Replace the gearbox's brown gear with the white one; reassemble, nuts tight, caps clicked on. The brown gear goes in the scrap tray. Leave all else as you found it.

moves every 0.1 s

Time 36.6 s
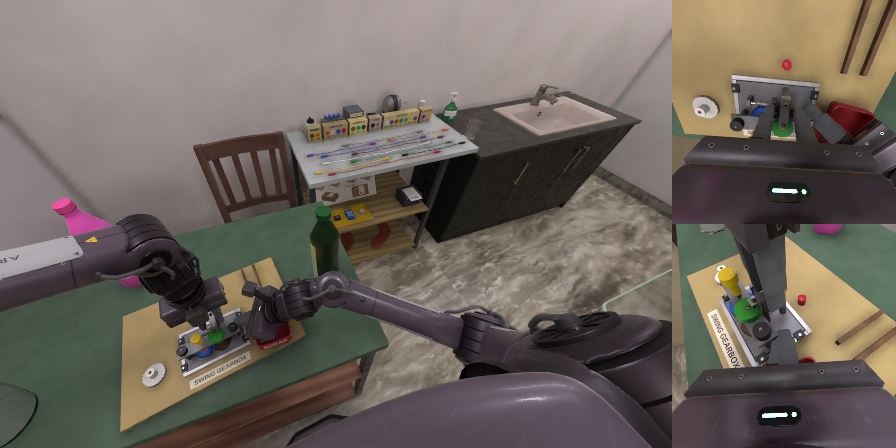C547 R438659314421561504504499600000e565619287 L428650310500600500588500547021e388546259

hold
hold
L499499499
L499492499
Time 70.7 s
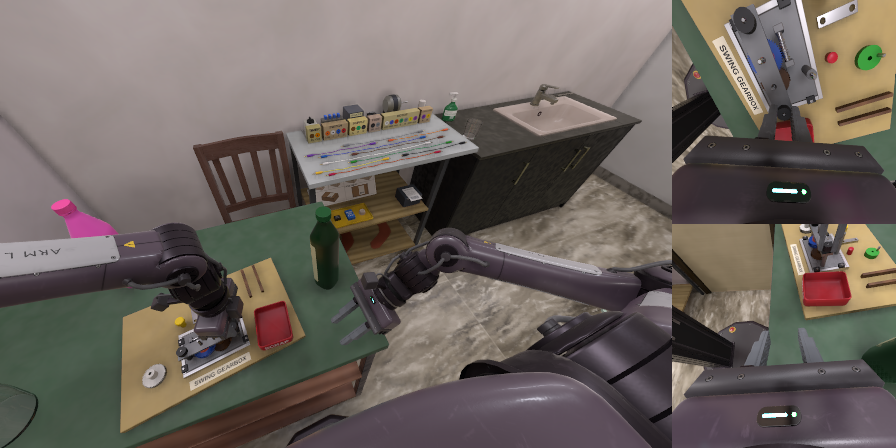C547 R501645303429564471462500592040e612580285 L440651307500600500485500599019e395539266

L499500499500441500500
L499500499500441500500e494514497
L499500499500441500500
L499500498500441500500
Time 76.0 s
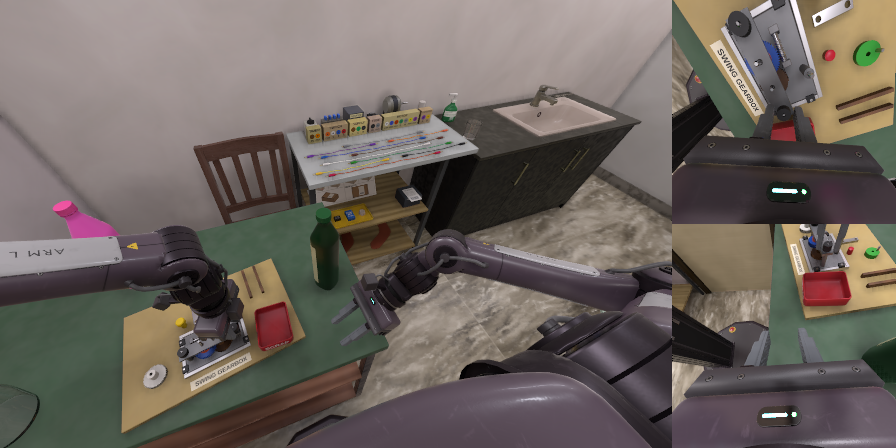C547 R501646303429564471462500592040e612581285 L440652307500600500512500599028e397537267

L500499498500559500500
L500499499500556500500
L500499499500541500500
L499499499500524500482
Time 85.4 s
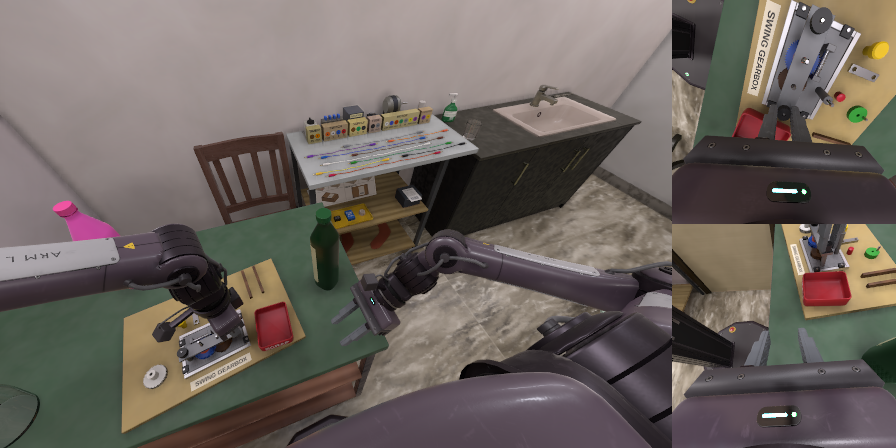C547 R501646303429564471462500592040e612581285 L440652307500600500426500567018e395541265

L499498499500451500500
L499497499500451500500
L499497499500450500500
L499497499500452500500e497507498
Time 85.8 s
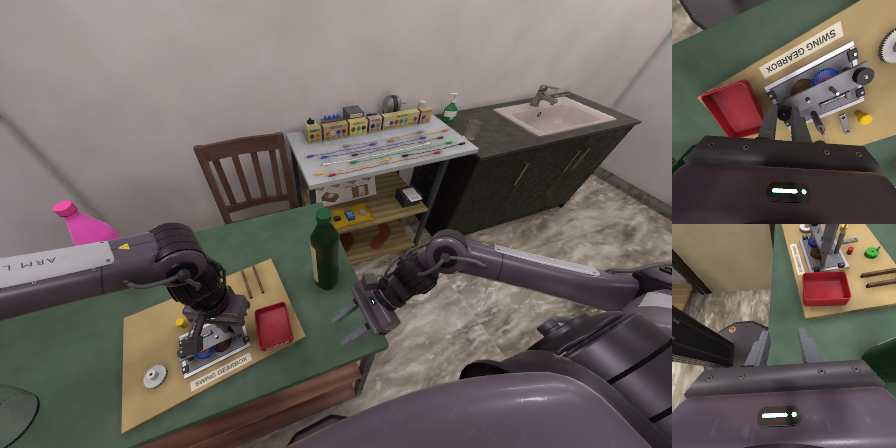C547 R501646303429564471462500592040e612581285 L441652307500600500400500499018e392547263

L499497499500464500500
L499497499500478501500
L499497499500489500500
hold
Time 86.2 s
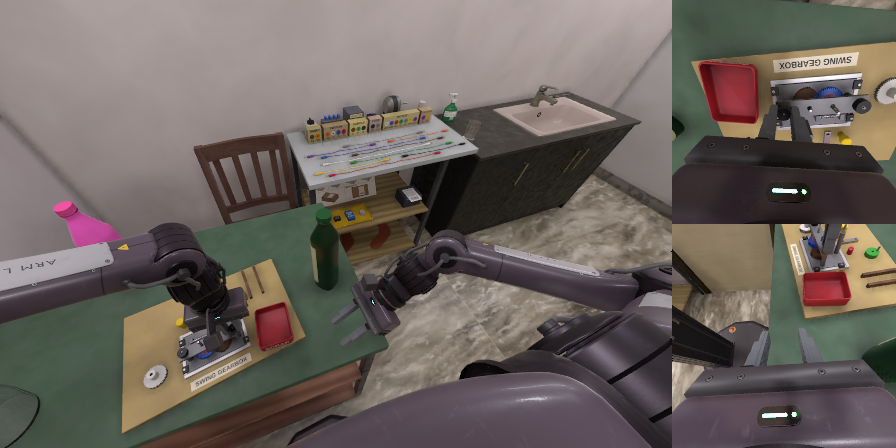C547 R501647303429564471462500592040e612581285 L441652307501600500405500469018e391549263

hold
L499497499500481500500
L499497499500461500500
L499497499500453500500
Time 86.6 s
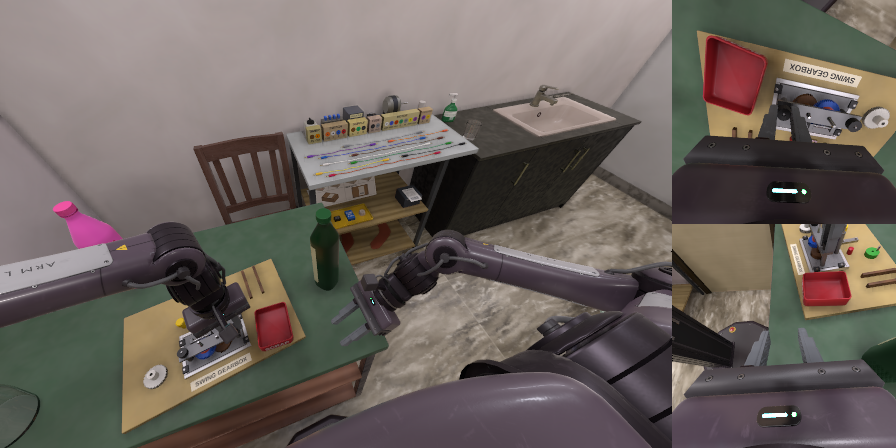C547 R501647303429564471462500592040e612581285 L440652307501600500423500436018e390551262

L499497499500453500500
L499497499500453500500e499507499
L499497499500453500500
L499497499500453500500
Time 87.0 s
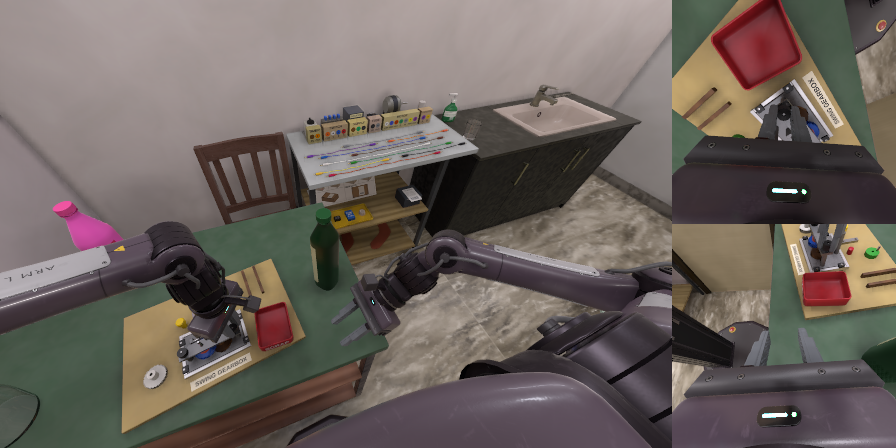C547 R501647303429564471462500592040e612581285 L441652307501600500484500401018e389555261

L499497499500455500500e502498503
L499497499500465500500
L499497499500478501500
L499497499500489501500
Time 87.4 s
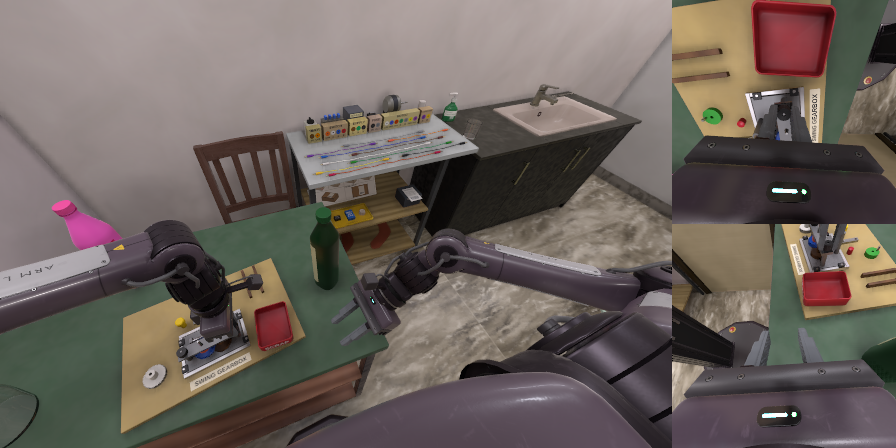C547 R501646303429564471462500592040e612581285 L441651307500600500529500404018e389555261

hold
hold
L499497498500480500500e500499500
L499497498500459500500e502494503
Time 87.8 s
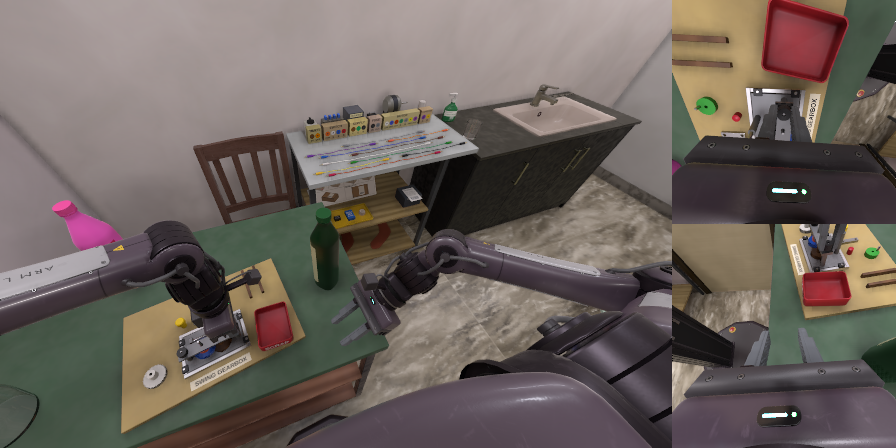C547 R501646303429564471462500592040e612581285 L441652307500600500550500414018e389556260

L499497498500452500500
L499497498500452500500e501504501
L499497498500451500500e502496503
L499497498500451500500
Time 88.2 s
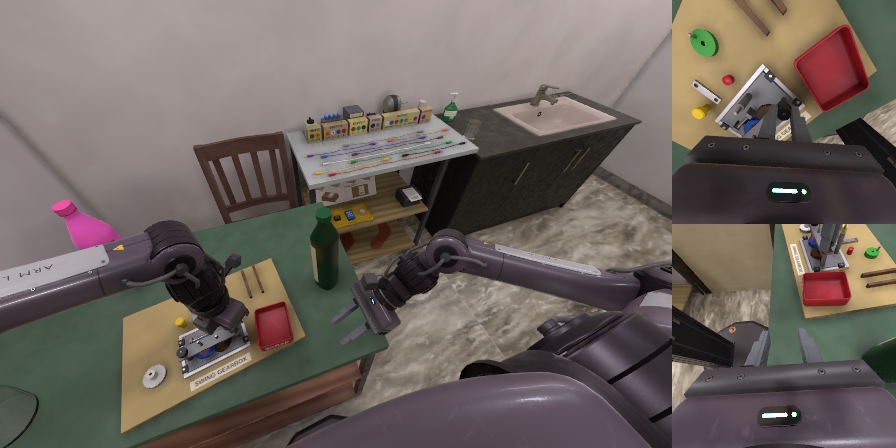C547 R501646303429564471462500592040e612581285 L441651307500600500595500470018e389555261

L499497498500451500500
L499497498500453500500e500507499
L499500498500465500500
L499500499500478500500
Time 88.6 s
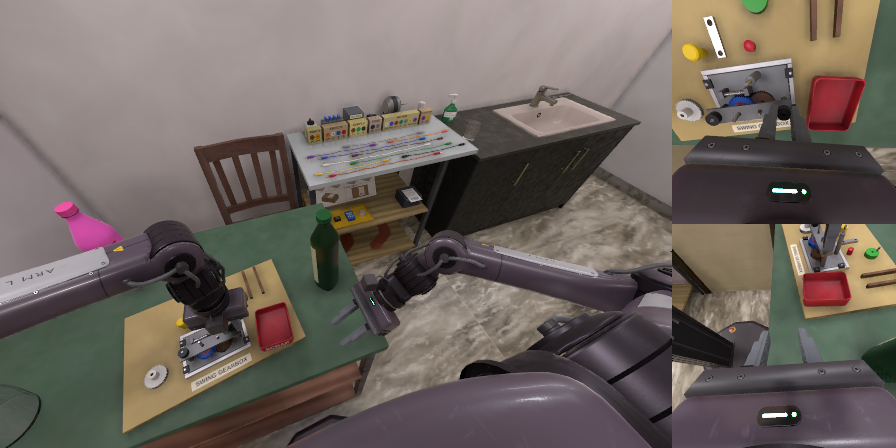C547 R501647303429564471462500592040e612581285 L440652307500600501596500530018e389558260

L499501498499489500500
hold
L499500498500500500500
hold
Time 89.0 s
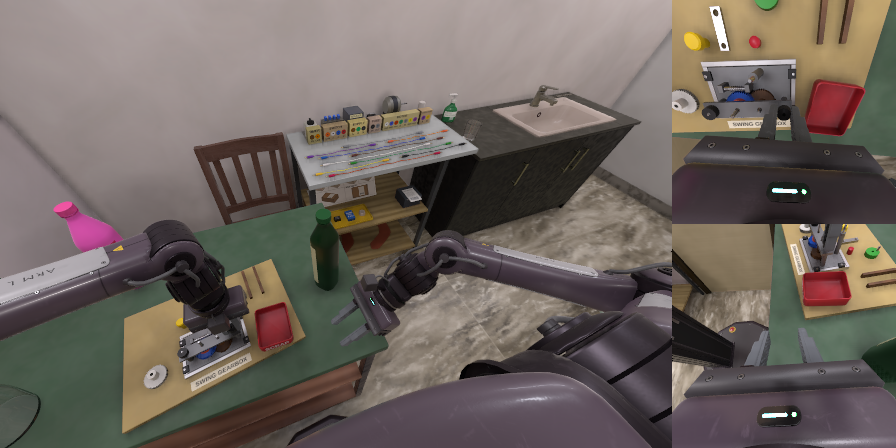C547 R501647303429564471462500592040e612581285 L440651307500600500593500536018e389559260

L500498498500503500500
L500492498500514500500e501491502
L499486498500527500500e501477504
L494486498500539500500e500474501
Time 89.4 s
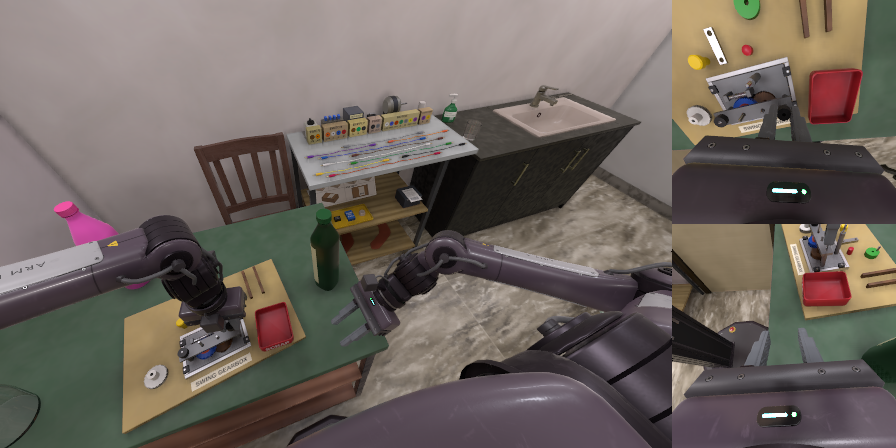C547 R501647303429564471462500592040e612581285 L440647307500600500600500508018e389554261

L487490497500547500500e496480495
L475494497500550500500e492485489
L465498496500551500500e489487484
L458501494500550500500e486488479
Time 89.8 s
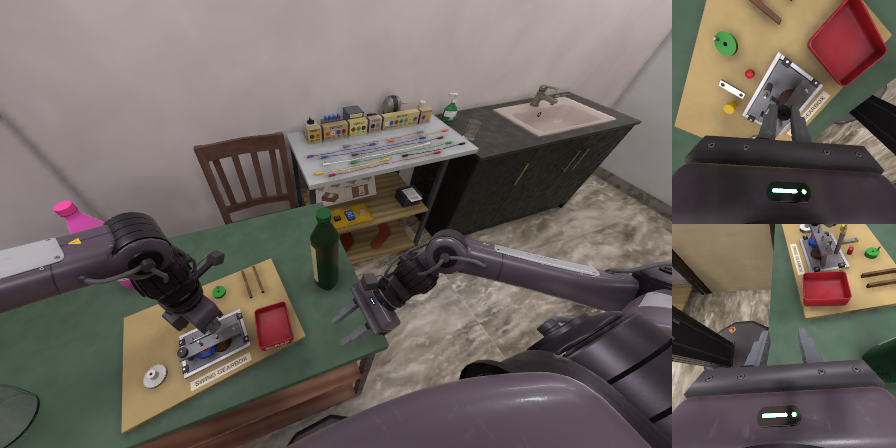C547 R501646303429564471462500592040e612581285 L428645306500600500578500437018e385546256

L455503494501549500500e485496477
L453512494501549500500e487501479
L453524493500550501500e493503488
L457529495500550501500e496505494
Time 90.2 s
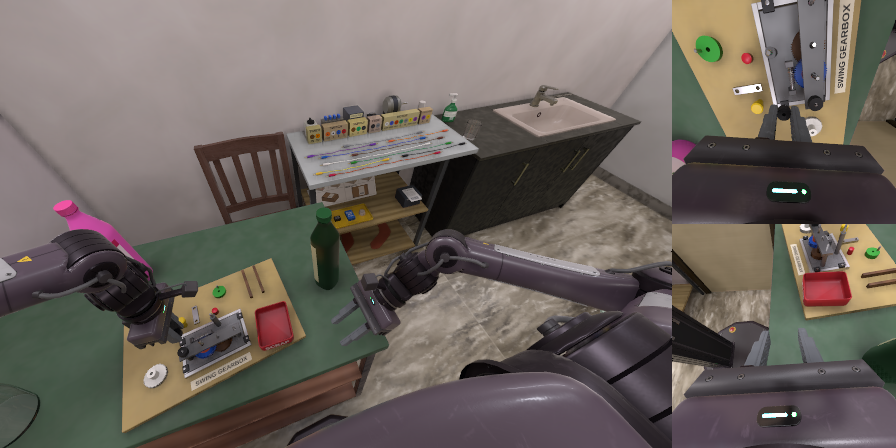C547 R501646303429564471462500592040e612581285 L408653304500600499514499401018e380545247

L463528496501547500500e498509497
L474525496501533500500e497514496
L485518497501516501500e497515497
L493512498e498512499
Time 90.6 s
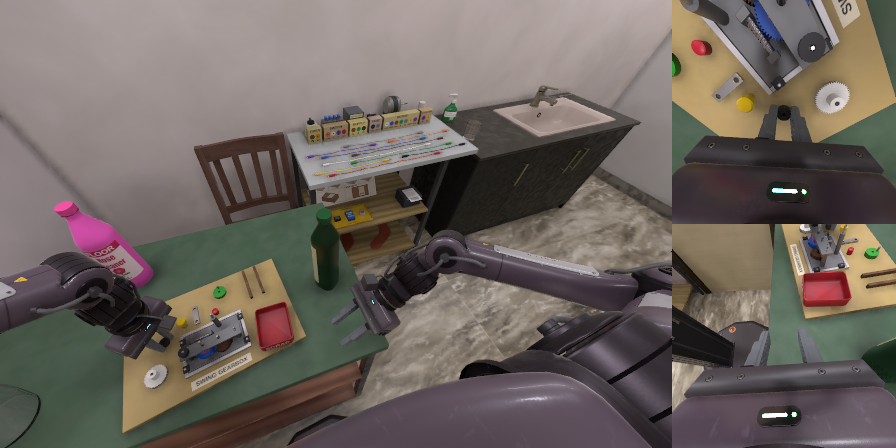C547 R501647303429564471462500592040e612581285 L398663303500600500474500403018e379551245

L498507499500501500500
L501503500
hold
hold
L501501500500500500514
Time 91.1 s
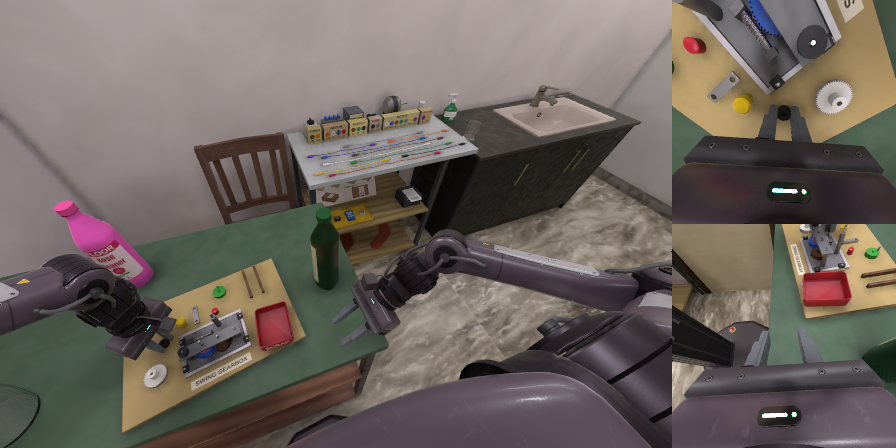C547 R501646303429564471462500592040e612581285 L397664303500600500474500404018e379552245

hold
hold
hold
hold
hold
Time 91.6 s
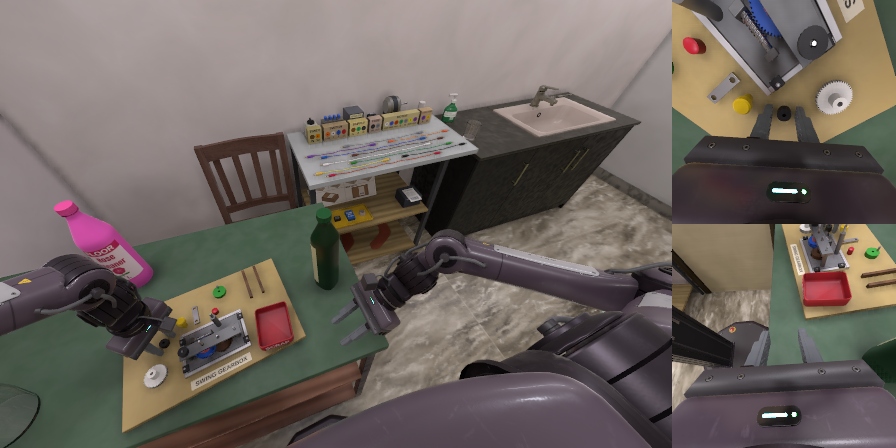C547 R501646303429564471462500592040e612581285 L397664303500600500474500404032e379552245

L501496499501507500500
L504488498501522500500
L507477496500537500500e498488495
L512465494500548500500e498483493
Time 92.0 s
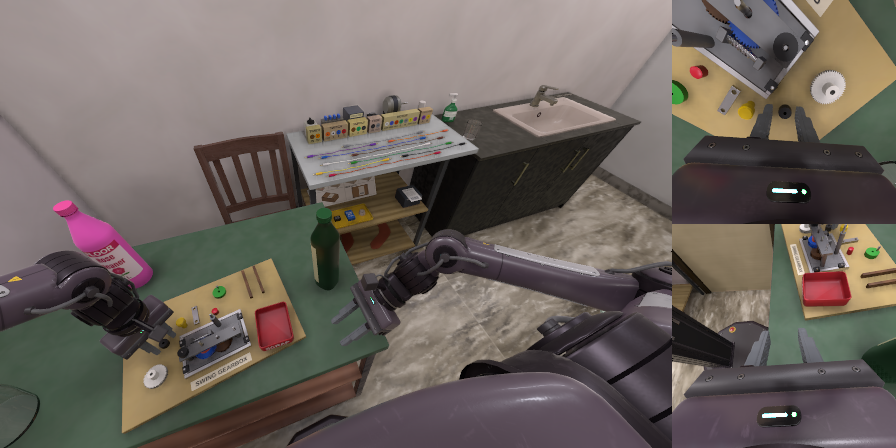C547 R501646303429564471462500592040e612581285 L399659302500600500445501417032e378548243

L517464491500553500500
L522473489500555501500
L524486488500556501500e501493500
L523495489499556500500
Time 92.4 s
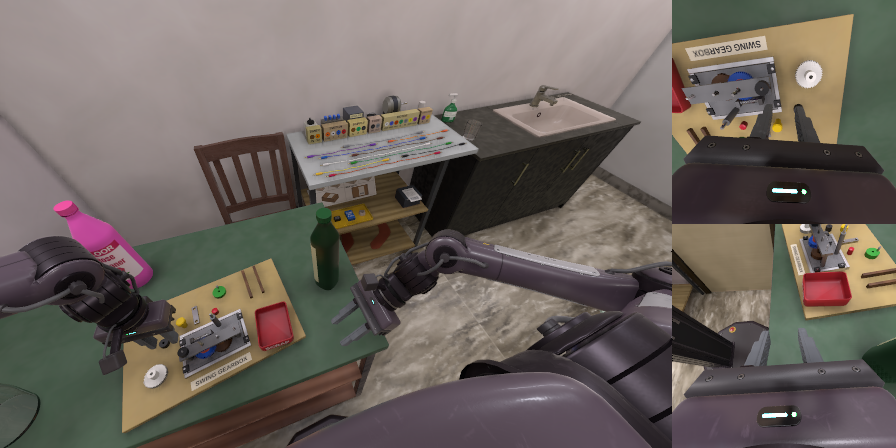C547 R501646303429564471462500592040e612581285 L408648299500600501401500484032e377542241

L520499490499556500500
L517499492500556500500e502497504
L513500493500552500500e501502503
L508500495500545500500
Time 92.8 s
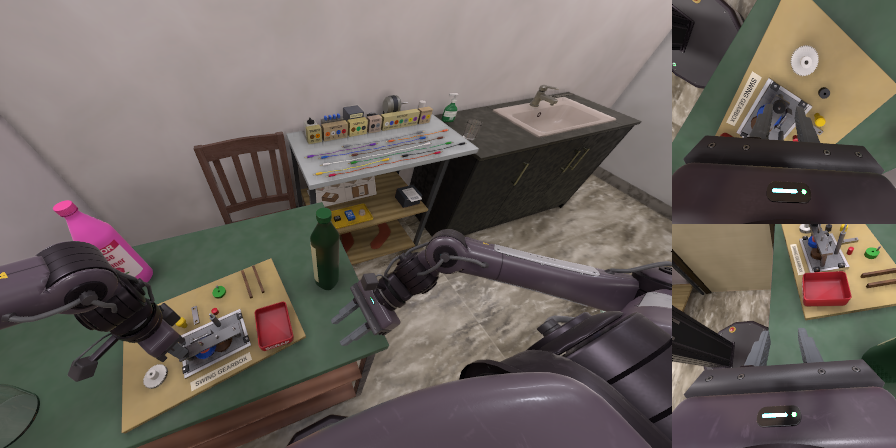C547 R501646303429564471462500592040e612581285 L415647295500600500422500563032e378541242

L504501497500532500500
L502504499500515500500
L500504499
L500502499
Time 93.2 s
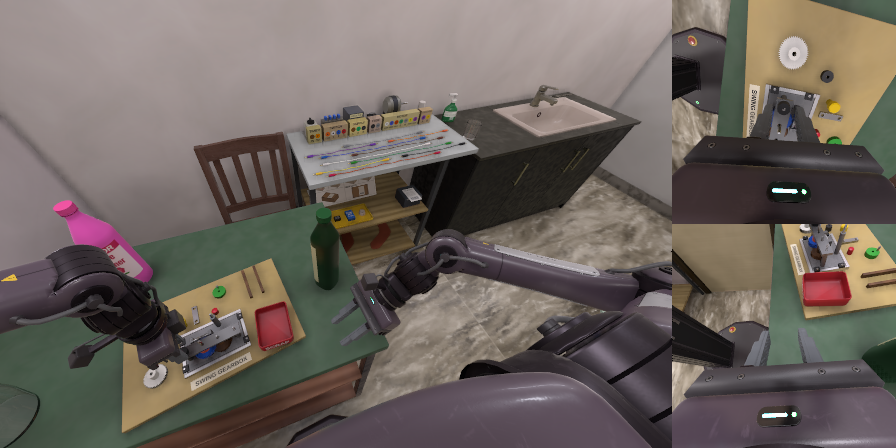C547 R501646303429564471462500592040e612581285 L416649295500600500444500583032e379541244

hold
hold
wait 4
L501499500
hold
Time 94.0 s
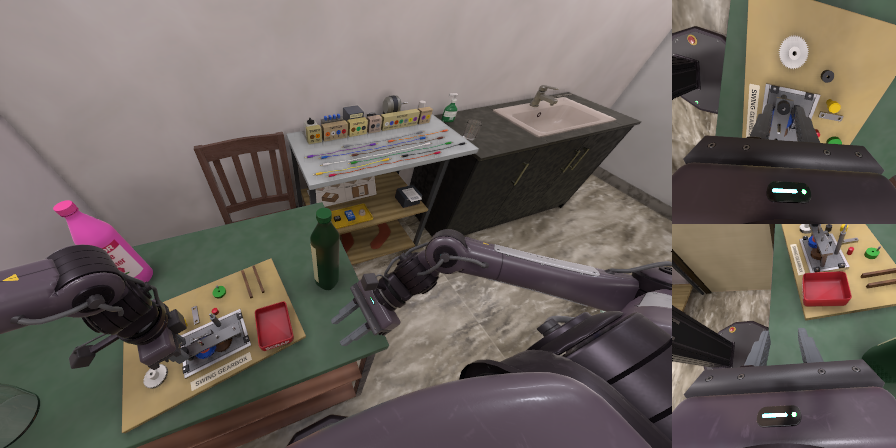C547 R501646303429564471462500592040e612581285 L417649295500600500443500582032e379541244

L500500499
hold
L500502499500501500500
L500505499500503500500
L499508498500503500500e499510501
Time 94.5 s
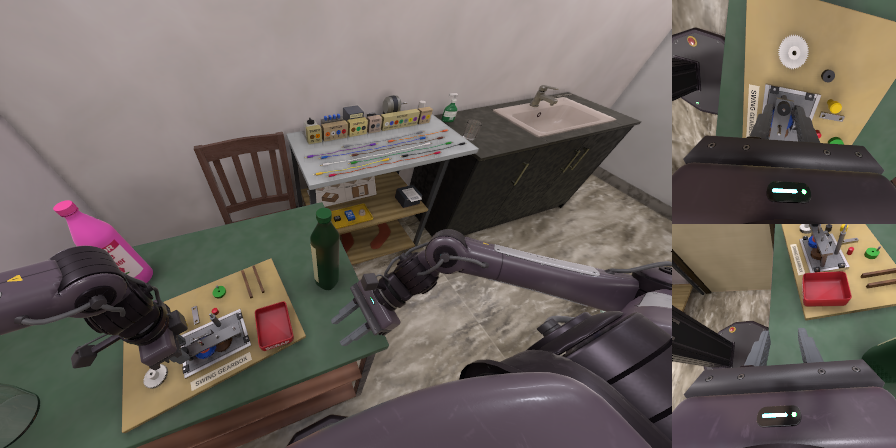C547 R501646303429564471462500592040e612581285 L417650295500600500445500584032e379541244

L499508499e498513500
L499505499500501500477e498509499
Le500504501
hold
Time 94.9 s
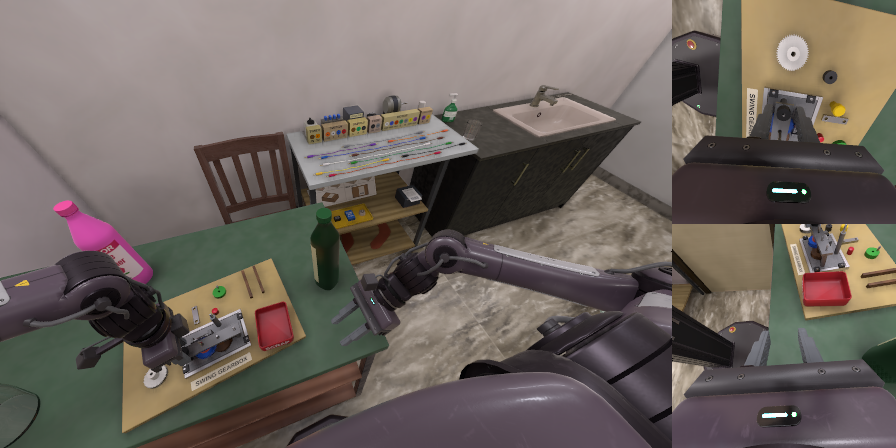C547 R501647303429564471462500592040e612581285 L416653295500600500447500585032e379545244

hold
L501500499
hold
L500500499501489500500
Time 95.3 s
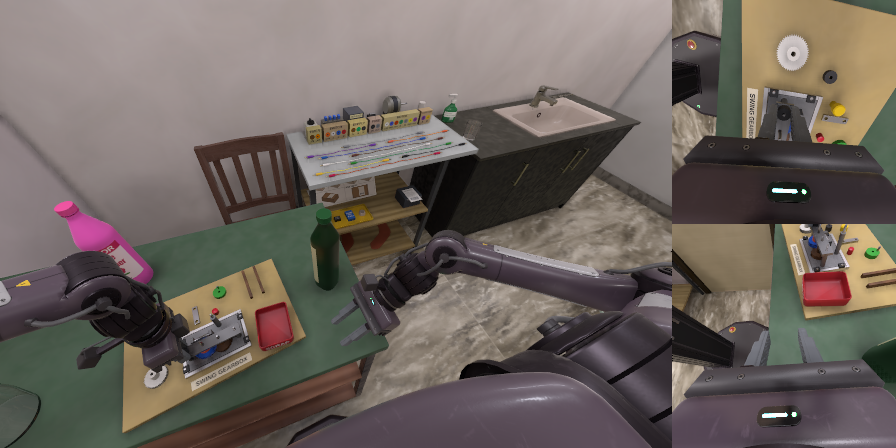C547 R501647303429564471462500592040e612581285 L416653295500600500447500585019e379546244

L500500499501467499500
L500500499500450499500
L500500499501444500500e499509498
L500500499501443500500
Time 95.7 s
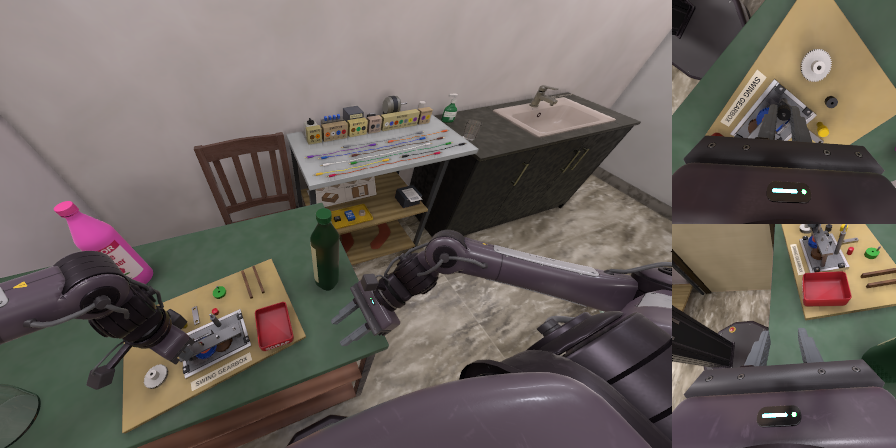C547 R501646303429564471462500592040e612581285 L416653295500600500406500535019e378548242

L500500499500444500500
L500500499500444500500
L500500499501444500500e499507499
L500500499501444500500
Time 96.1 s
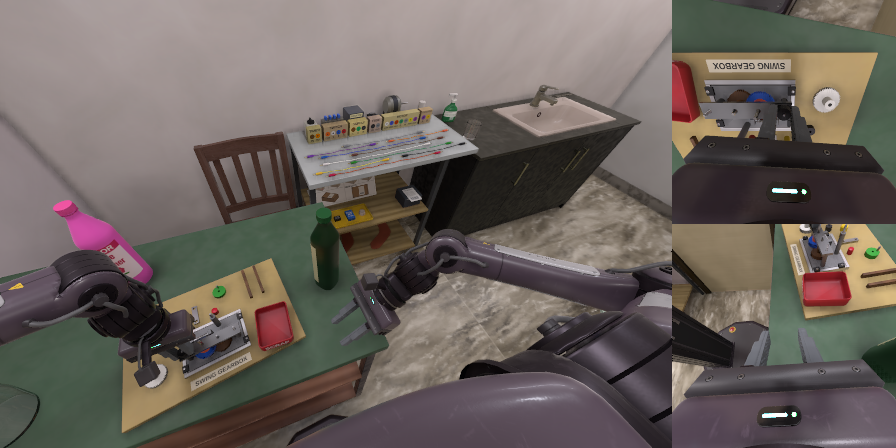C547 R501646303429564471462500592040e612581285 L417653295500600500412500452019e377552241

L500500499500443500500
L500500499500443500500
L500500499500444500500e499506498
R500499499 L500500499500444500500
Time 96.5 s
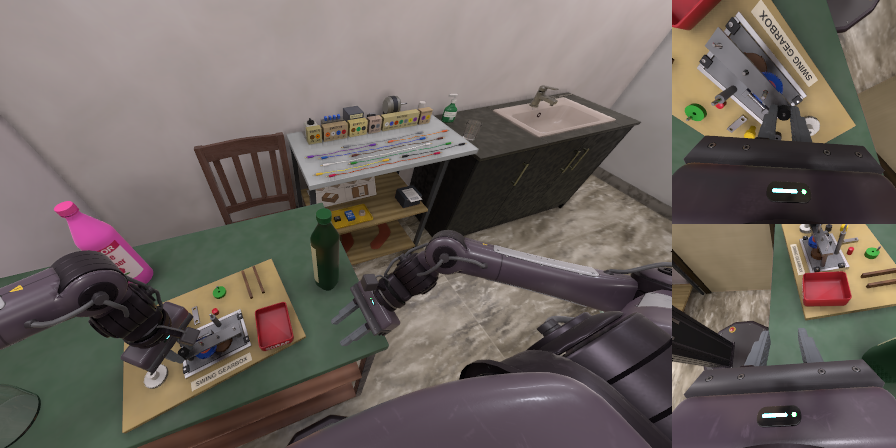C547 R501647303429564471462500592040e612581285 L417653295500600500479500402019e376556240

L500500499500444500500
L499500499500444500500e500506499
L499500499500444500500
L500500499500444500500
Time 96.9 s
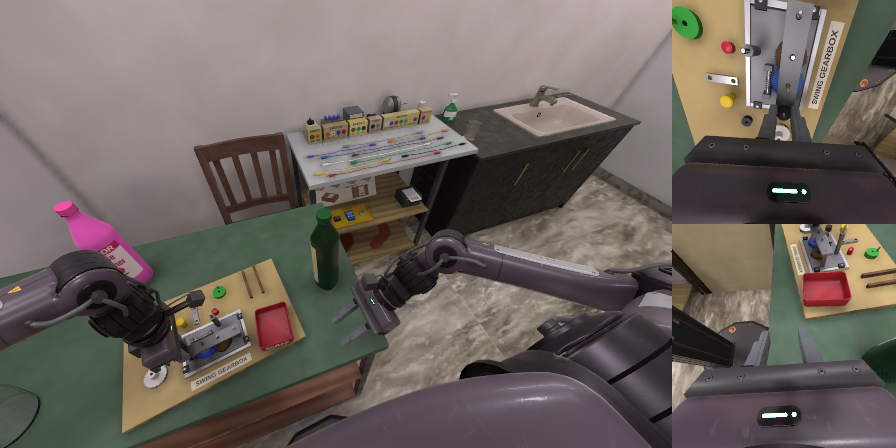C547 R501647303429564471462500592040e612581285 L416653295500600500560500420019e376559239

L500500499500444500500e500500501
L500500499500444500500e501495504
L500500499500444500500
L500500499500443500500
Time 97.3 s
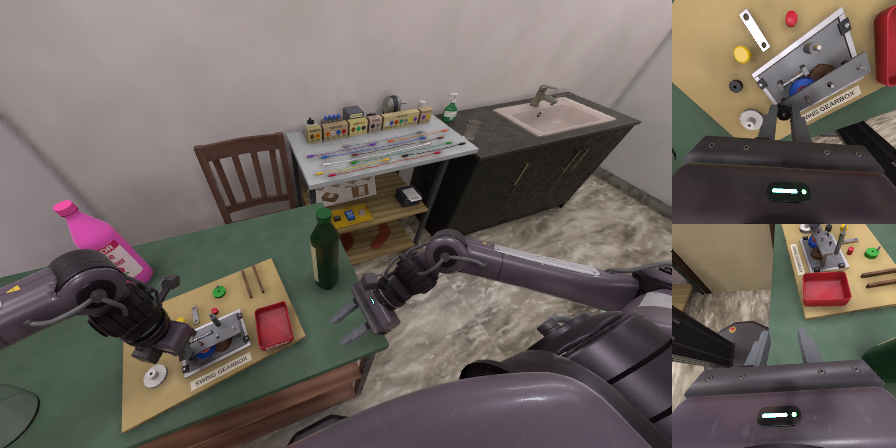C547 R501646303429564471462500592040e612581285 L416652295500600500600500492019e376559239

L500500499500443500500e500506499
L500500499500451500500
L500500499500467500500
L500500499500482500510
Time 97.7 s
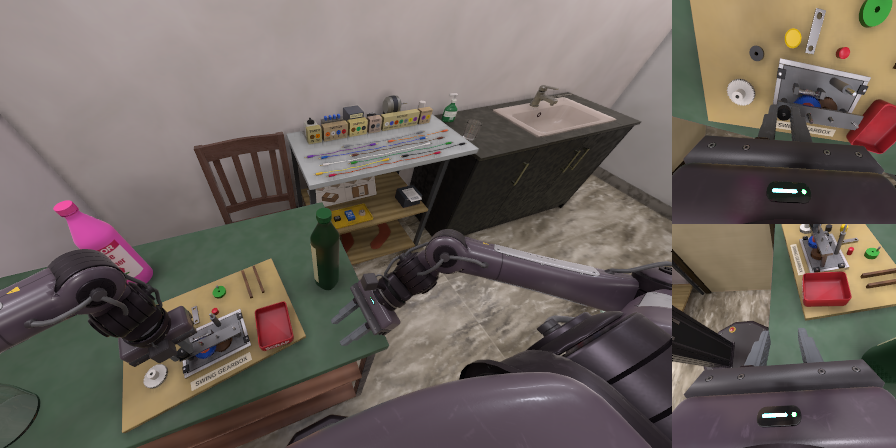C547 R501646303429564471462500592040e612581285 L416652295500600500581500558019e376561238

L500500499500493500509
hold
hold
hold
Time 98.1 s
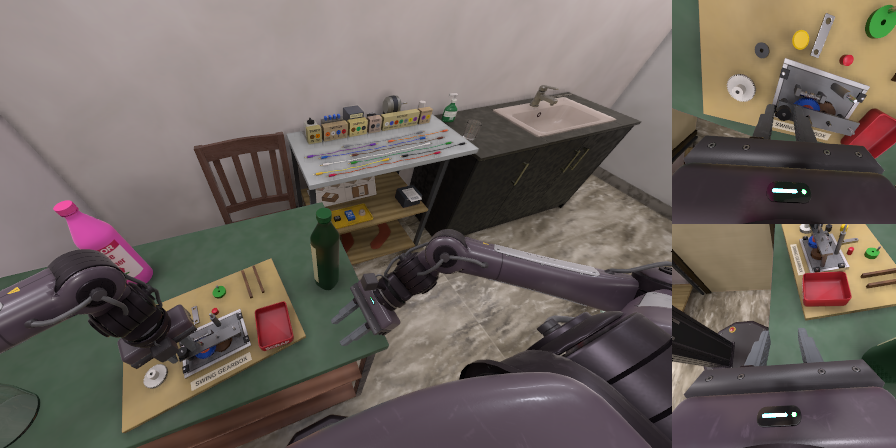C547 R501646303429564471462500592040e612581285 L416653295500600500577500564028e376562238

hold
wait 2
L500499499500524500500
L500499499500549500500e499493501
L500500499500558500500
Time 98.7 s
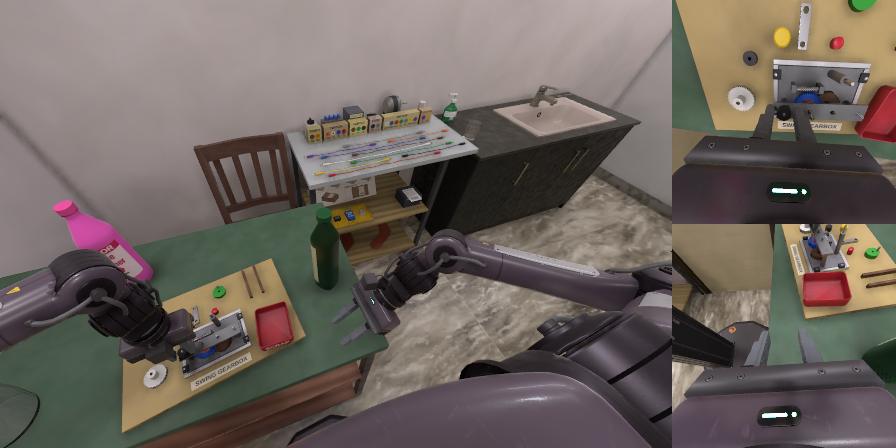C547 R501646303429564471462500592040e612581285 L416653295500600500595500532028e376560238

L500499499501559500500
L501499499500559500500e501493504
L500499499500559500500
L500500500500559500500e501492504
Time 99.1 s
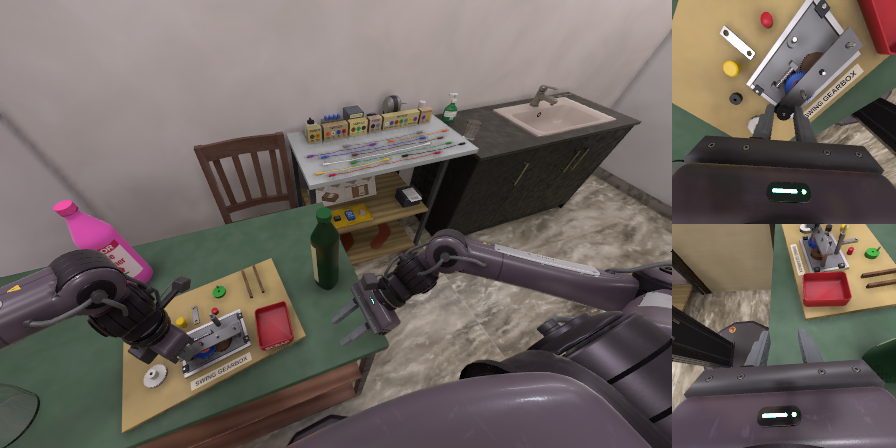C547 R501646303429564471462500592040e612581285 L416652295500600500584500446028e376557239

L500500499500559500500
L500499499500559500500
L500499499501559500500e501492503
L501499499501560500500
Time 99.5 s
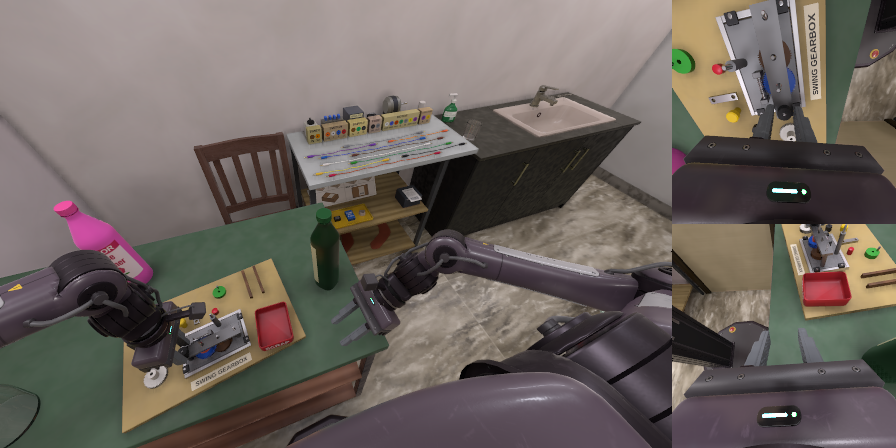C547 R501646303429564471462500592040e612581285 L416653295500600500510500400028e376554240

L500499499500559500500
L500500499500559501500e503490507
L500500499501559500500
L500499499501559500500
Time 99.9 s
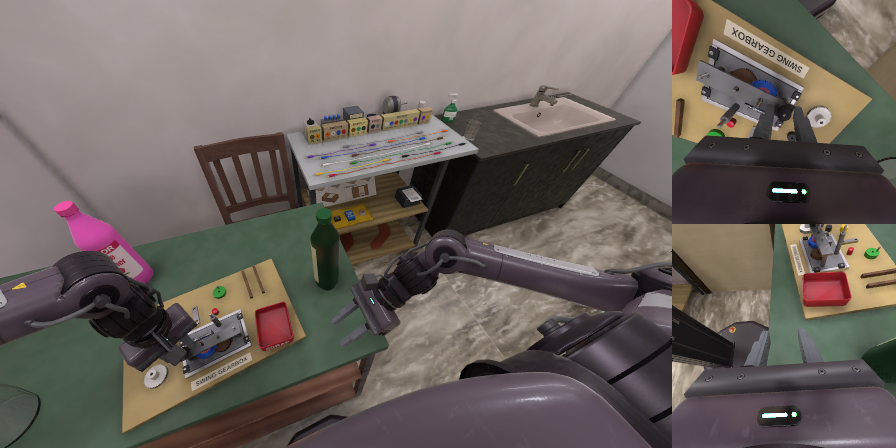C547 R501647303429564471462500592040e612581285 L417653295500600500428500431028e377550242

L500499499500559500500
L500499499500559500500e504488507
L500500499500559500500
L500499499501559500500
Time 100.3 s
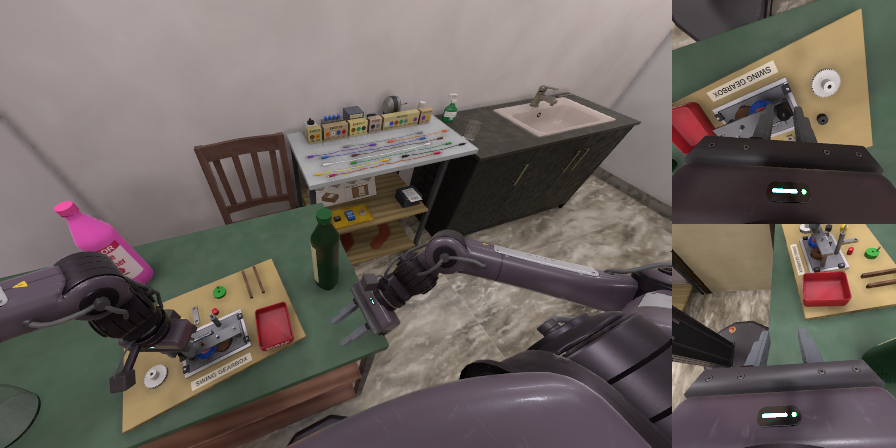C547 R501647303429564471462500592040e612581285 L416653295500600500401500513028e378546243

L500499499500559500500e501500502
L500499499500558500500
L500500499500559500500e499503499
L500500499501559500500
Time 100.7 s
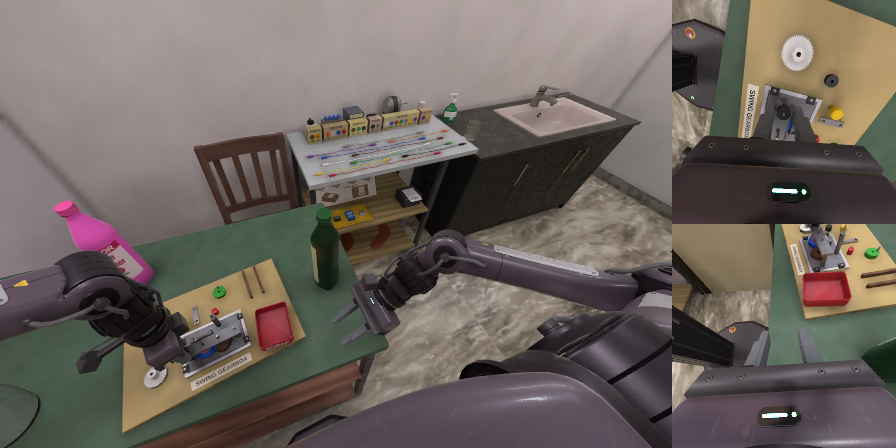C547 R501646303429564471462500592040e612581285 L417652295500600500448500586028e378545244

L500500498500559500500
L500499499500559500500
L500499499500556500500
L500499500501541500500
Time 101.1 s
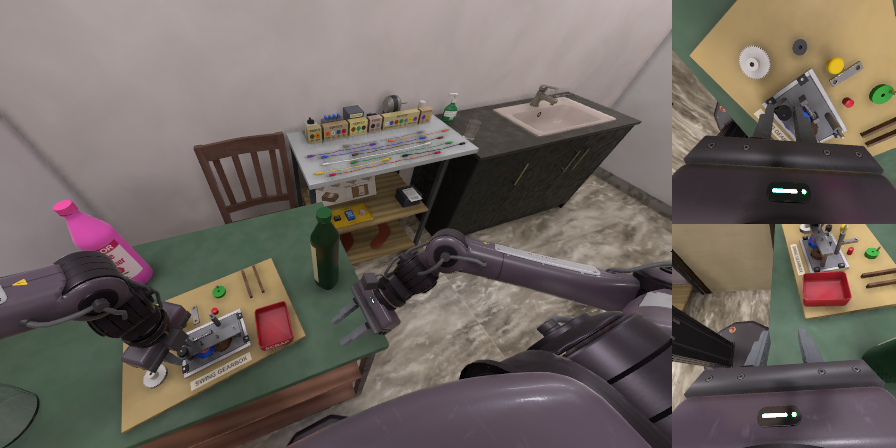C547 R501646303429564471462500592040e612581285 L416652295500600500533500594028e379542244

L500500499500525500482
L500500499500512500500
hold
hold
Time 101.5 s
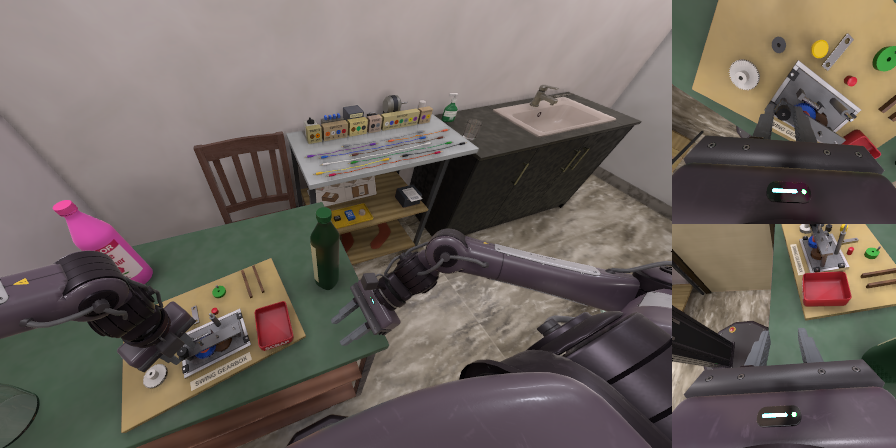C547 R501646303429564471462500592040e612581285 L417652295500600500554500584028e380541245

hold
hold
hold
hold
L500499499
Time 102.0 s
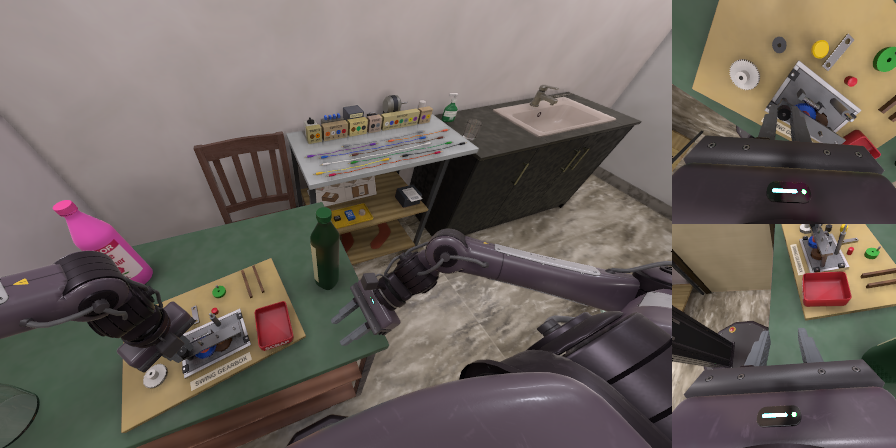C547 R501646303429564471462500592040e612581285 L417652295500600500554500584017e380541245

hold
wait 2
L500499499500475500500
L500499499500450500500e499507500
L500499499500442500500
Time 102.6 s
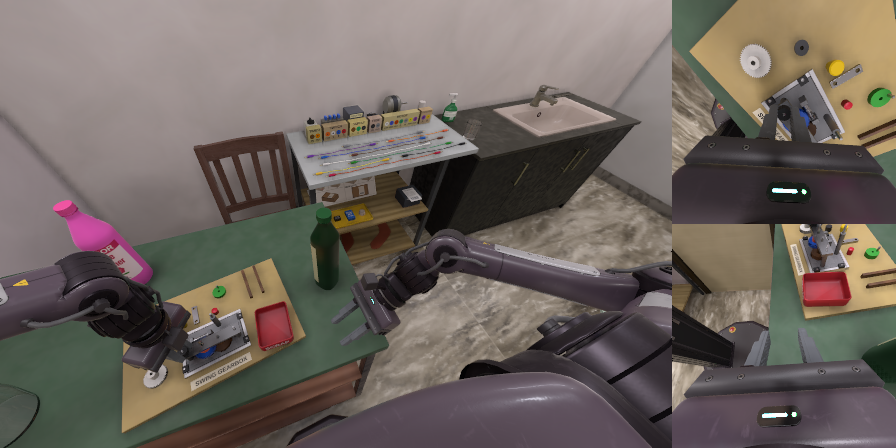C547 R501646303429564471462500592040e612581285 L417653295500600500509500600017e379543244

L500499499500441500500
L500499499500441500500
L500499499500441500500
L500499499500441500500e499508499
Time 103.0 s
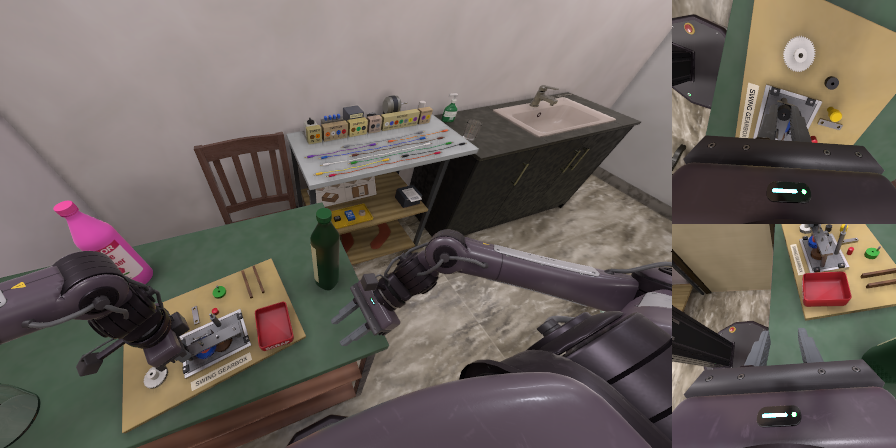C547 R501647303429564471462500592040e612581285 L417653295500600500427500569017e378548242

L500499499500441500500
L500499499500441500500
L500499499500441499500
L500499499500441499500e499508499
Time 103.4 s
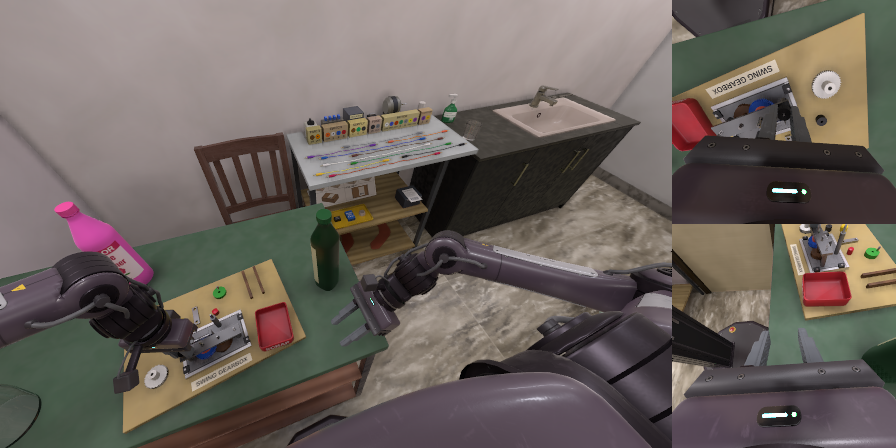C547 R501647303429564471462500592040e612582285 L416653295500600500401500486017e377553241

L500499499500441500500
L500499499500441500500
L500499499500441499500e499505498
L500499499500441499500
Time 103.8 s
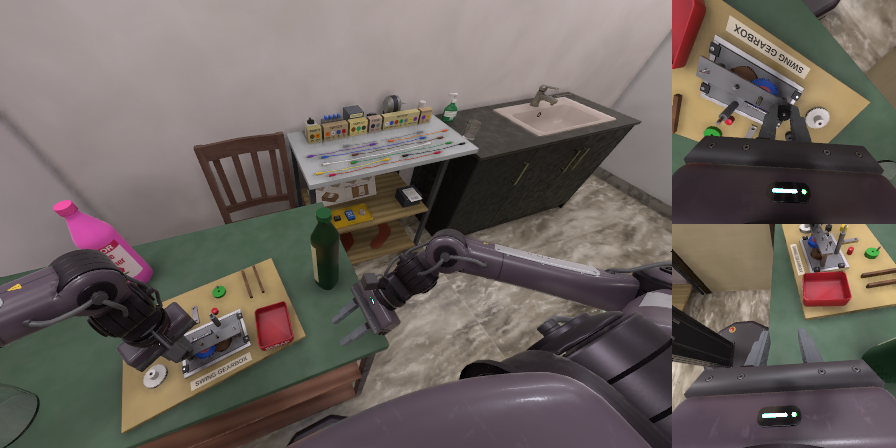C547 R501646303429564471462500592040e612581285 L416652295500600500449500414017e376555240

L500499499500441500500
L500499499500441500500
L500499499501441499500
L500499499501441500500e499505497
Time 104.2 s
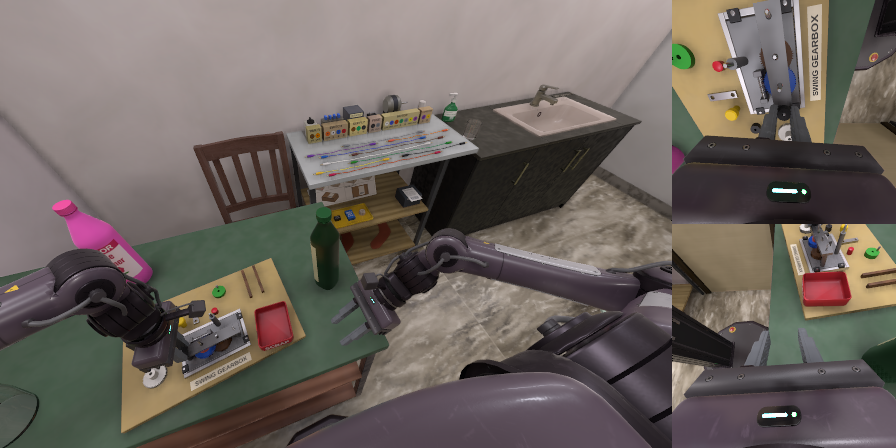C547 R501646303429564471462500592040e612581285 L416652295500600500536500407017e376558238

L500499499500441500500e500497501
L500499499500441500500e500497501
L500499499501441500500
L500499499501441500500e500504499
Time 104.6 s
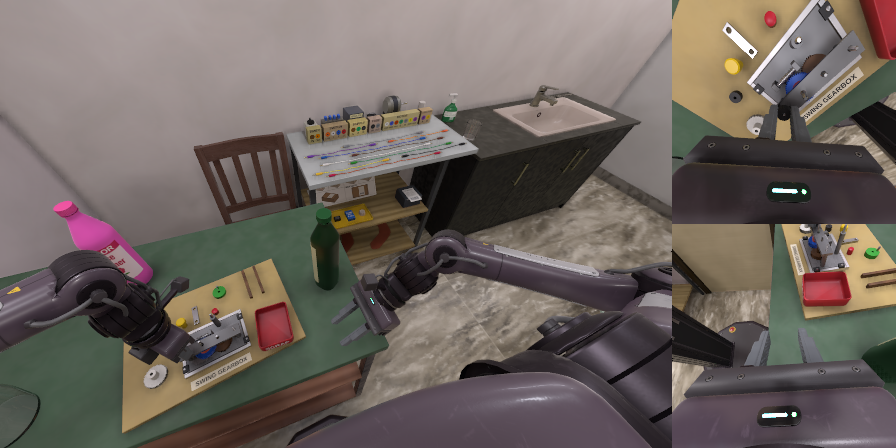C547 R501647303429564471462500592040e612581285 L416653295500600500595500470017e376559238

L500499499500441500500e500496502
L500499499500441500500
L500499499500444500500e501503501
L500499499500459500500
